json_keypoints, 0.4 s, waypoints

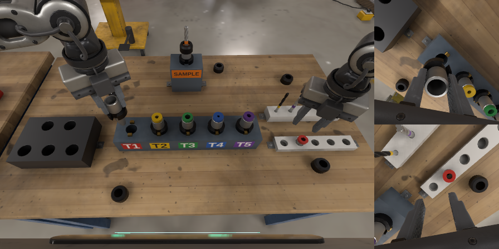R 370 -311 119, -1 1 -100, -48 -87 0, 38. L 386 175 176, 0 1 -100, 52 -86 -1, 32. Base. Head 0 57. Camera 110 0 518, 54 0 -84, 0 -100 0
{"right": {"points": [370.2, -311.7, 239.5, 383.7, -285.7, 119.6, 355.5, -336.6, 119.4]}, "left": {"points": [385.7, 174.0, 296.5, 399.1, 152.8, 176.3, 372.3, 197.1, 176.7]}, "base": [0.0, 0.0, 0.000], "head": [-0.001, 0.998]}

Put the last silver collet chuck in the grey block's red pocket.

{"right": {"points": [368.2, -344.6, 194.2, 381.6, -319.2, 74.1, 353.4, -370.1, 74.3]}, "left": {"points": [388.3, 161.0, 288.3, 393.6, 153.0, 168.3, 383.3, 170.1, 168.3]}, "base": [-0.2, 0.1, 0.000], "head": [-0.001, 0.997]}
